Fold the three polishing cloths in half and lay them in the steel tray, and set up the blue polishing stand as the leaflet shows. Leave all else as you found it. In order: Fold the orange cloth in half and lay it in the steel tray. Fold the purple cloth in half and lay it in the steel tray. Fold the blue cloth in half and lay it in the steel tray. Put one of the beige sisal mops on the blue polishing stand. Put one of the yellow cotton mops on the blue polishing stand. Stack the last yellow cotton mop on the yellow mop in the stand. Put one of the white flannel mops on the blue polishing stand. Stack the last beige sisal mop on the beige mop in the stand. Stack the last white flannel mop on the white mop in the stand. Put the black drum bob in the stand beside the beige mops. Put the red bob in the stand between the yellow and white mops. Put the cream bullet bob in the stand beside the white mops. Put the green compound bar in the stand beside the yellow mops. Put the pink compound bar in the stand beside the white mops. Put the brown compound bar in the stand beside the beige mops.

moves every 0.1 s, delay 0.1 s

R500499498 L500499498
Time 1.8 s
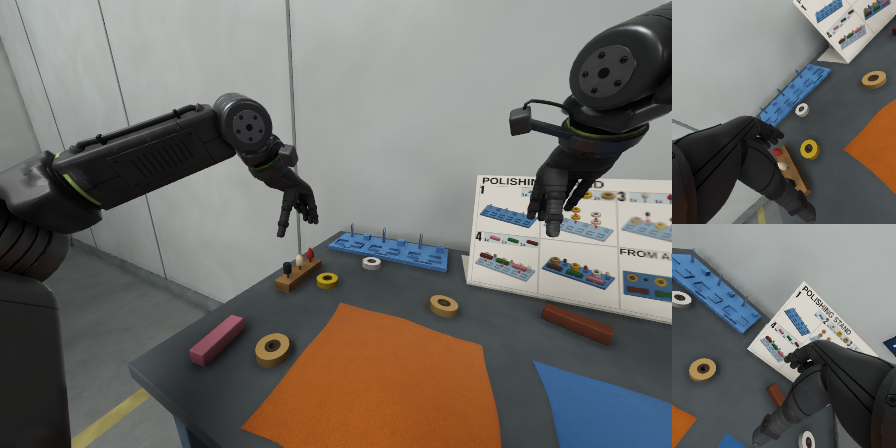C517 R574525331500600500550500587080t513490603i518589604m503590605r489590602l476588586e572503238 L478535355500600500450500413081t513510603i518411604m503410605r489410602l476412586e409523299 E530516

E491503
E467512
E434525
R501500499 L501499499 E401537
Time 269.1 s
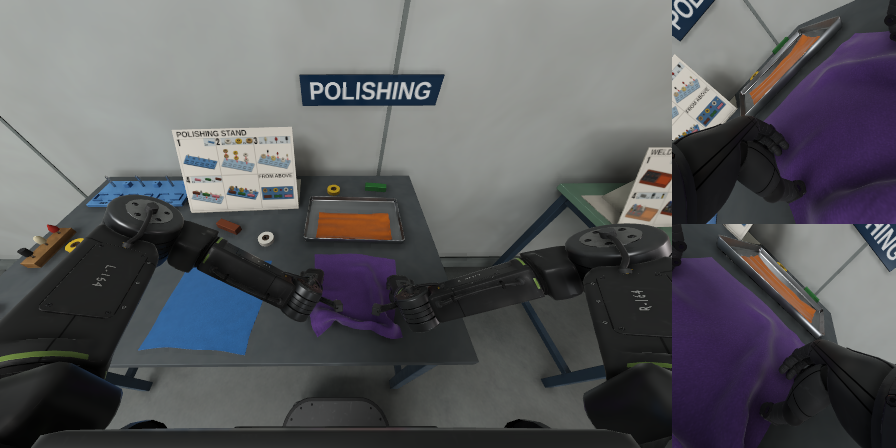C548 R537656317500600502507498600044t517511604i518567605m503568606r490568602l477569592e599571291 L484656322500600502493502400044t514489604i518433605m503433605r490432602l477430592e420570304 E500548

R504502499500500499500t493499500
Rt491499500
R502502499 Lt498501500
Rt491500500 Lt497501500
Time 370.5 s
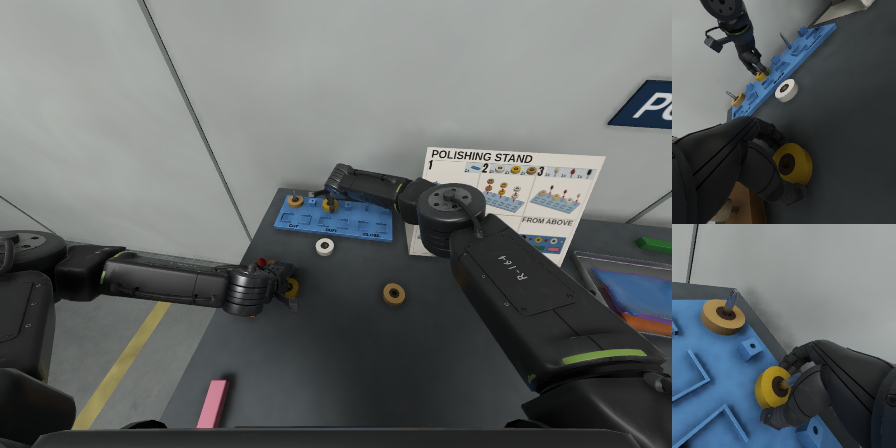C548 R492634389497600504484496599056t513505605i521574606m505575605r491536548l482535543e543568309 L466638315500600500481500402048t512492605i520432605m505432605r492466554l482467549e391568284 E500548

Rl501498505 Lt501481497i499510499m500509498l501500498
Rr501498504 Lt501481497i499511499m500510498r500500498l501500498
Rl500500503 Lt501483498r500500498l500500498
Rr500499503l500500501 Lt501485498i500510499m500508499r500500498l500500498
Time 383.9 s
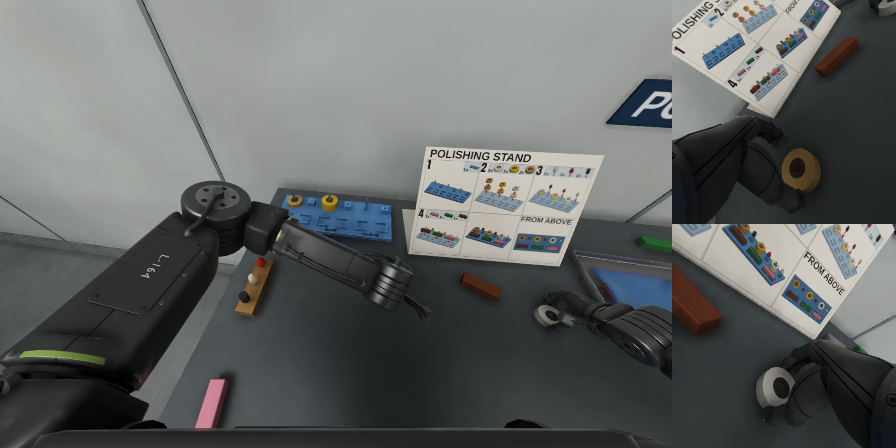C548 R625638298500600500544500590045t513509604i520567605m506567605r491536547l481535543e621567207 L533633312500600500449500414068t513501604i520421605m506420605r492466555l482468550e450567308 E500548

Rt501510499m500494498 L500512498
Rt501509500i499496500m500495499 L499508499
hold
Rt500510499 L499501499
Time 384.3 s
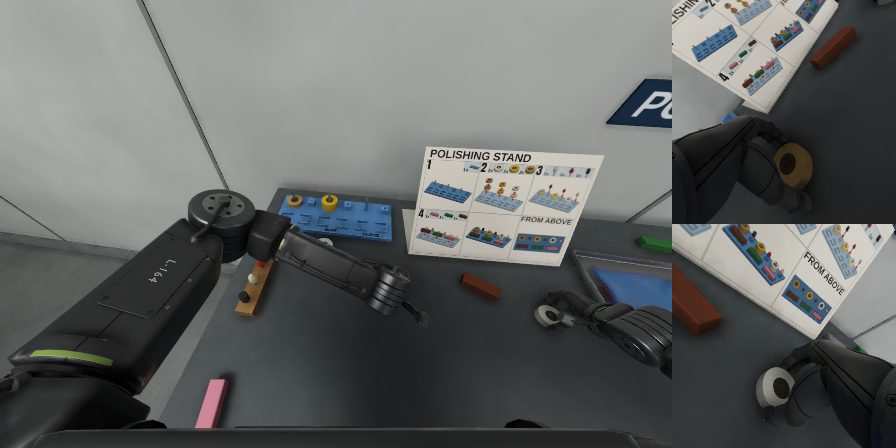C548 R625638298500600500544500590045t513509604i520567605m506567605r491536547l481535542e621567207 L533637311500600500449500414068t513501604i520421605m506420605r492466555l482468550e450570308 E500548

Rt500512499i500495499m500494499
Rt500513499
Rt500512499
Lt500493500i499506500m500506500
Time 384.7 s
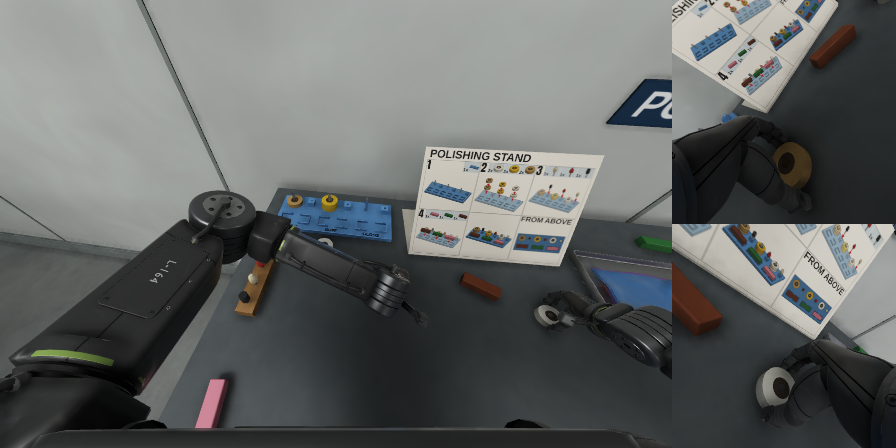C548 R625638298500600500544500590045t513509605i520567605m506567605r491536547l481535542e621567207 L533638311500600500449500414068t513501604i520421605m506420605r492466555l482468550e450571308 E500548

Rt500511499 Lt500487500i499512500m500511500
Lt500488500i500511500m500512500
Lt500494500i500503500m500502500
Lt500489499i500504500m500503499r500500498l500499498
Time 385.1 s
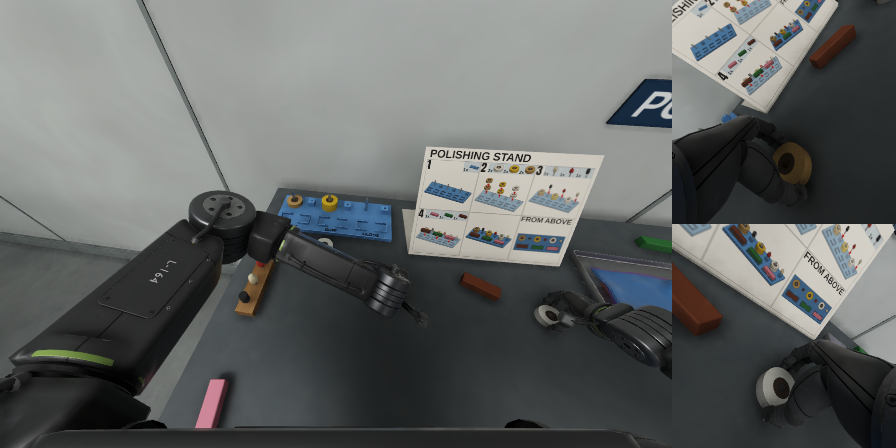C548 R625638298500600500544500590045t513509605i520567605m506567605r491536547l481535542e621567207 L533638311500600500449500414050t513492604i520430605m506429605r492466555l482468550e450571308 E500548

Lt501482498i499507499m500506498l501500498
Lt501483498i499509499m500508498r500500497l501500498
Lt501482497i499511499m499511498l501500498
Li499511499r500500498l500500498
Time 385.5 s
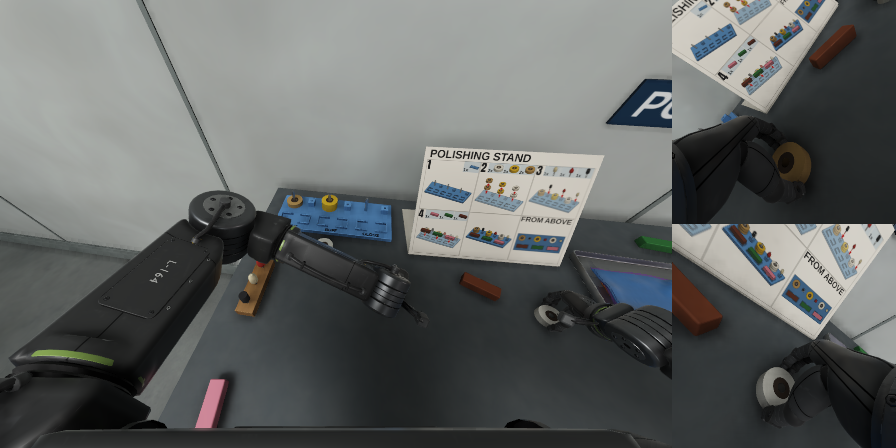C548 R625638298500600500544500590045t513509605i520567605m506567605r491536547l481535542e621567207 L533638311500600500449500414046t513489604i520431605m506430605r492466553l483467548e450571308 E500548

Lt501482497r500500498l500500498
Lm500509499r500500498l500500498
Lt501484498m500508499r500500498
Lt501486498i500508499m500507499r500500498l500499498
Lt501488499i500506500m500506499r500500498
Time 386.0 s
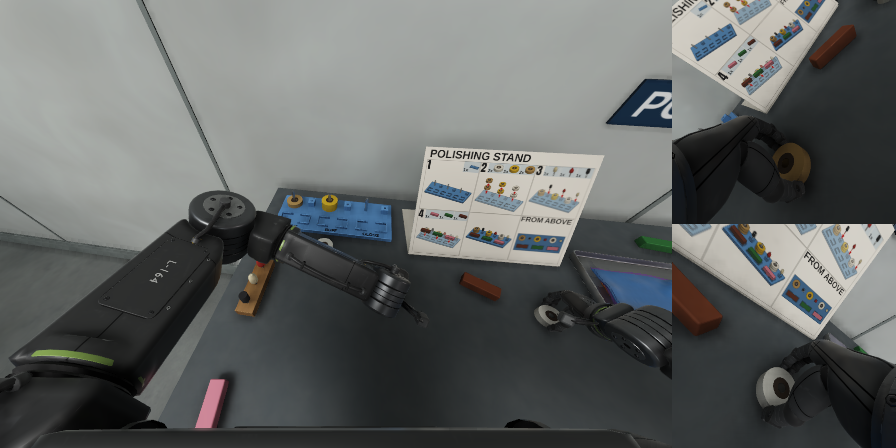C548 R625638298500600500544500590045t513509605i520567605m506567605r491536547l481535542e621567207 L533638311500600500449500414044t512488604i519432605m505432605r492466550l483467545e450571308 E500548

R499493499 L499493499t501490499i500505500m500504499
R499482499 L499483499t501491500r499499499l500499499e499486503
R497468500 L497468500m500504500
R493456501 L493455502t501489499
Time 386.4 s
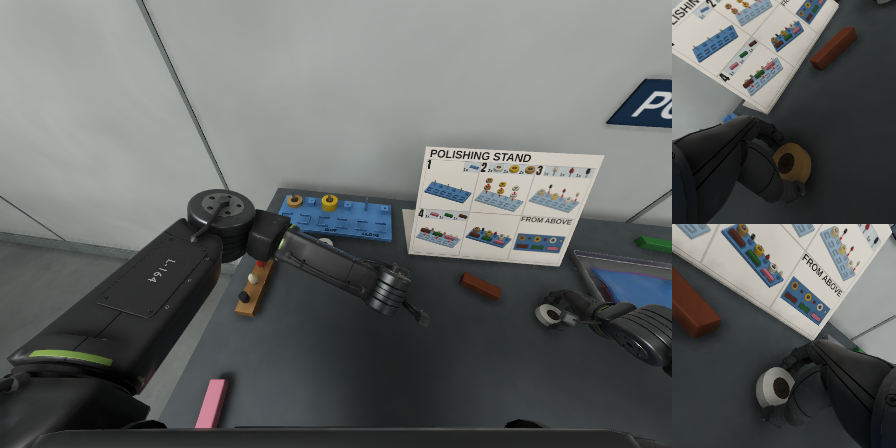C548 R625636298500600500544500590045t513509605i520567605m506567605r491536547l481535542e620567206 L533636311500600500449500414045t513489604i520432605m505431605r492466548l482466544e450569308 E500548

R485454504500498500500 L483453507500499500500t501487498i499506499m500505499r500499499
R473460507500494500500e501496502 L468460514500496500500t501485498i499508499m500507499e468471504
R463470511500491500500e504499509 L456471521500493500500r500499499e462464501
R457478514500490500500 L449480525500492500500t501486498i499507499m500506499r500499499e458468497
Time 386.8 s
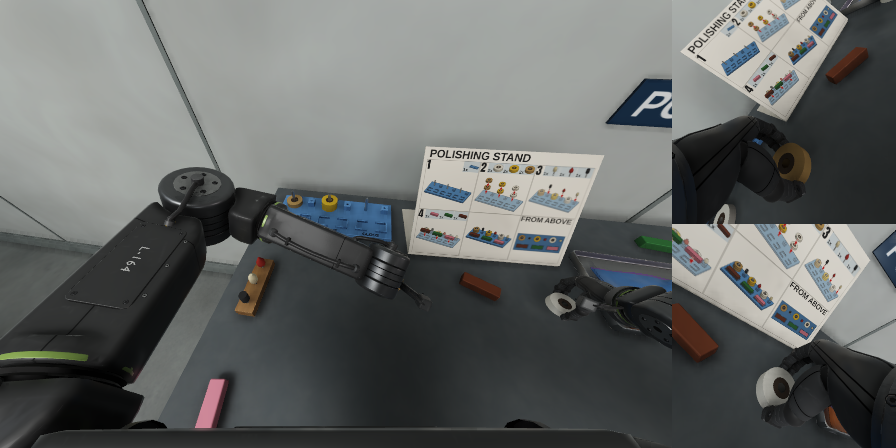C548 R620621300500600500542500591045t513509605i520567605m506567605r491536547l481535542e620564204 L528621314500600500450500413045t513489605i520432605m505431605r492465547l482465543e444560310 E500548

R456484515500490500500 L447484526500492500500t501487498e453475494
R455487515500490501500 L446487526499492500500t501488499e451483490
R453487516500490501500 L447487525499492500500t501489499i500506500m500505499e452486488
R449488516500490501500 L448489525500492501500
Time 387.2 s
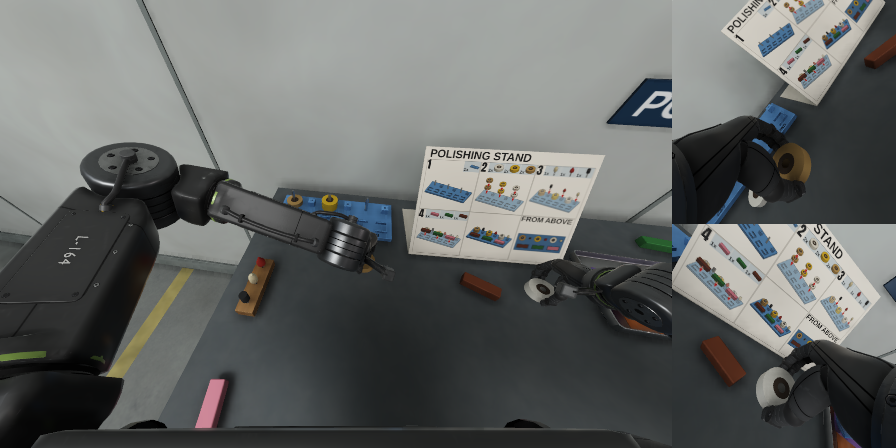C548 R606615305500600500530500595045t513509605i520567605m506567605r491536547l481535542e623564211 L511615323500600500458501409045t513489605i519432605m505432605r492464547l482465543e428550307 E500548

R446488518500490500500t501511499 L450489526500492501500
R444492520500491500500 L452492528500492501500
R443494521500492500500 L456494528500493500500
R443496522500493500500 L462496528500493500500
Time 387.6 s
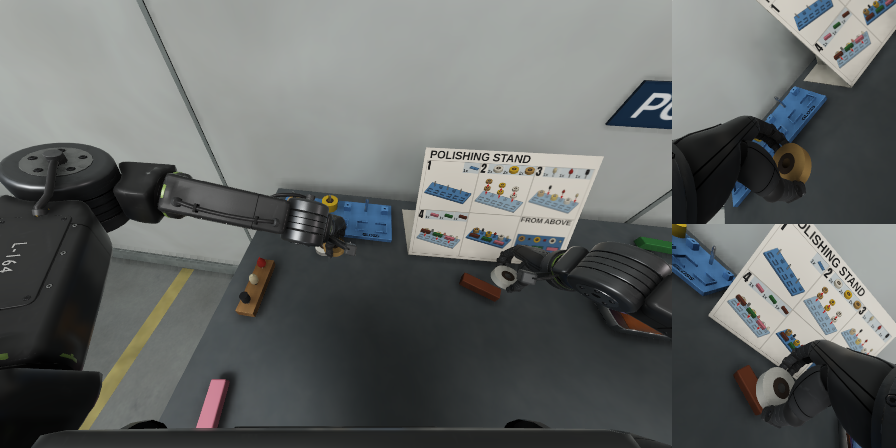C548 R588612311500600500519500598045t513509605i520567605m506567605r491536547l481535542e626560226 L494612332500600500467500406045t513489605i520432605m505432605r492464547l482465543e413548302 E500548

R443497522500494501500 L466497526500494500500
R443497523501494501500 L469498525500494500500
R443497523501494501500 L470498524501495500500
R443498522500494500500e476483571 L470498524501495500500
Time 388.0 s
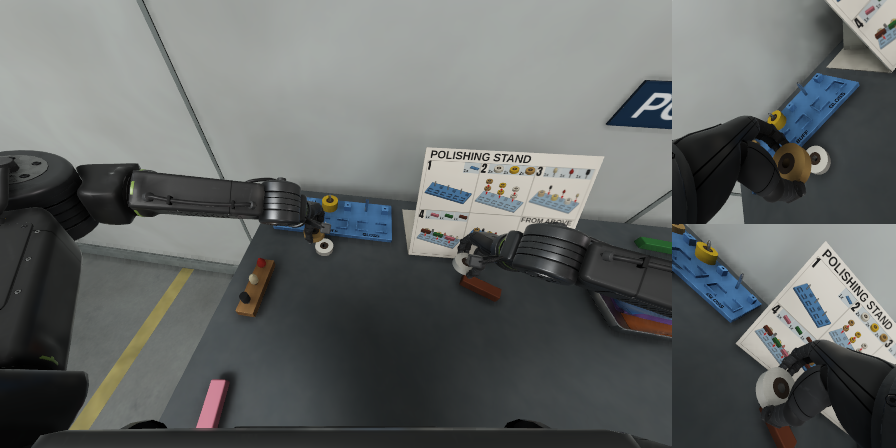C548 R569611319500600500512500599045t513509605i520567605m506567605r491536547l481535542e625554249 L482611341500600499474500403045t513489605i520432605m505431605r492464547l482465543e404548297 E500548

R443498522500494500500e469483569 L470498524501495500500
R443497522501494500500e465484564 L471498523500495500500
R445497524501494500500 L473498524500494500500
R447498527501494501500 L476498526500494500500
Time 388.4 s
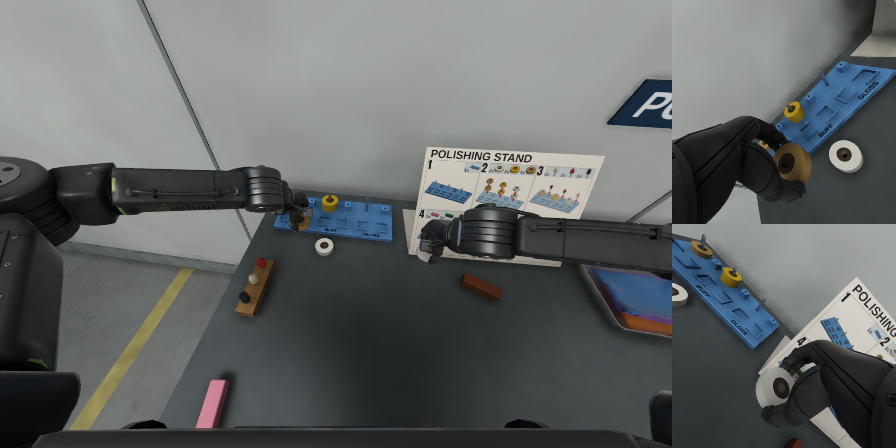C548 R549610327501600500505500600045t513509605i520567605m506567605r491536547l481535542e616548273 L472610350500600500480500402045t513489605i520432605m505431605r492464547l482465543e400548294 E500548

R454499534501495501500 L479499530501495500500
R463500543 L483500533501497500500
R473500551e466498531 L487500536502498499500
R481501556e469500526 L491500538
